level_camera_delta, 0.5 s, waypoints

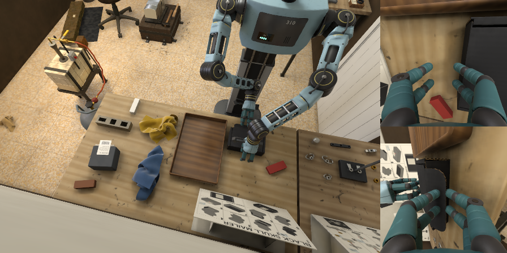R 301 1014 534, -18 50 -85, 11 87 49, 8, tips 19 -14 130, 19 11 132, -19 11 132, -19 -15 131. L 275 991 347, -3 98 -18, 21 18 96, 37, tips 19 25 131, 19 -28 131, -19 -27 131, -19 25 130. Base. Camera 1054, -1 89 46, 100 1 0

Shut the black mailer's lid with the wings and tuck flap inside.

R496501486502500500492t500509497i500484492m500484492r500517494 L500503502501500500510t500510502i500499500m500501500r500511502 B500500500
